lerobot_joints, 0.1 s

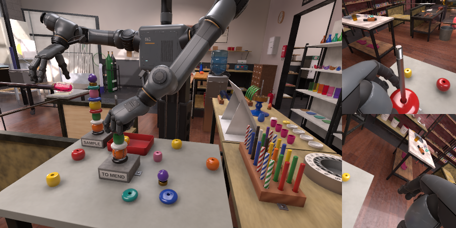R joints 49 87 -43 111 -109 63 -138, 553 -250 308, 0 0 -100, 100 0 0, 96, tips 17 -13 122, 29 106 123, 6 107 125, -18 107 121. L joints 101 59 -135 104 64 7 80, 588 109 171, -22 -45 -87, -94 35 6, 31, tips 15 -13 123, 26 -78 125, 6 -44 70, -13 -40 61. Torso joints 789. Camera 1005 492 401, -86 -40 -31, -43 90 3
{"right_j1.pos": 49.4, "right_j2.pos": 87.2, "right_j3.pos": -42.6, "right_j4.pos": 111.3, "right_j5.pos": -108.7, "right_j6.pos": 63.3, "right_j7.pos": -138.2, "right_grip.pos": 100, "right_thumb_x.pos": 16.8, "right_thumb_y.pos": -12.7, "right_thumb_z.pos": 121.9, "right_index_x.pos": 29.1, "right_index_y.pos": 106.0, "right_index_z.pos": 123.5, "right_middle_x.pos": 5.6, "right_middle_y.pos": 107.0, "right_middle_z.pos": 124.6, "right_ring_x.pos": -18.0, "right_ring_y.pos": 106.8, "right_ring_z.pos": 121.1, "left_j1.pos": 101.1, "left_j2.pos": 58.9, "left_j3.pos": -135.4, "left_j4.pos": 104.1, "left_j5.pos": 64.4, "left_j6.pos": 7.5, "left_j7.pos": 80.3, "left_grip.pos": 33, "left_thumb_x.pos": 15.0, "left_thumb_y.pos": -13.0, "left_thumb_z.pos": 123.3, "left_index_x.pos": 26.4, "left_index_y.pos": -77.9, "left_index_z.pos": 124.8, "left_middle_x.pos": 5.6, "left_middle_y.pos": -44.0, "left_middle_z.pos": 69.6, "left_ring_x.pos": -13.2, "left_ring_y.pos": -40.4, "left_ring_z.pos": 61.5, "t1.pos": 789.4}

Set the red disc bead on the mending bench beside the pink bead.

{"right_j1.pos": 49.3, "right_j2.pos": 87.3, "right_j3.pos": -42.5, "right_j4.pos": 111.5, "right_j5.pos": -108.7, "right_j6.pos": 63.3, "right_j7.pos": -138.1, "right_grip.pos": 100, "right_thumb_x.pos": 16.8, "right_thumb_y.pos": -12.7, "right_thumb_z.pos": 121.9, "right_index_x.pos": 29.1, "right_index_y.pos": 105.9, "right_index_z.pos": 123.5, "right_middle_x.pos": 5.6, "right_middle_y.pos": 107.0, "right_middle_z.pos": 124.6, "right_ring_x.pos": -18.0, "right_ring_y.pos": 106.8, "right_ring_z.pos": 121.1, "left_j1.pos": 109.6, "left_j2.pos": 58.4, "left_j3.pos": -142.0, "left_j4.pos": 106.6, "left_j5.pos": 63.5, "left_j6.pos": 10.3, "left_j7.pos": 85.4, "left_grip.pos": 17, "left_thumb_x.pos": 18.3, "left_thumb_y.pos": -33.2, "left_thumb_z.pos": 120.4, "left_index_x.pos": 24.4, "left_index_y.pos": -57.5, "left_index_z.pos": 120.8, "left_middle_x.pos": 5.6, "left_middle_y.pos": -43.9, "left_middle_z.pos": 67.7, "left_ring_x.pos": -13.2, "left_ring_y.pos": -40.4, "left_ring_z.pos": 59.8, "t1.pos": 789.6}
